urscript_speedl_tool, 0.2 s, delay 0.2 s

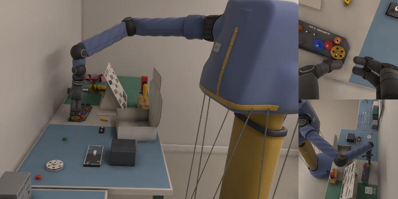R -389 609 1453, -11 99 1, 29 4 -96, 25, tips 0 -26 159, 15 22 161, -15 22 160. Camera 666, 3 32 95, 100 -8 0

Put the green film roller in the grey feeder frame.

speedl(in_tool([-0.062, 0.222, 0.006, -0.05, -0.22, 0.09]), a=5)
rq_move(216)
set_thumb([0.000, 0.009, 0.004])
set_index([0.000, 0.009, 0.000])
set_middle([0.000, 0.009, 0.000])
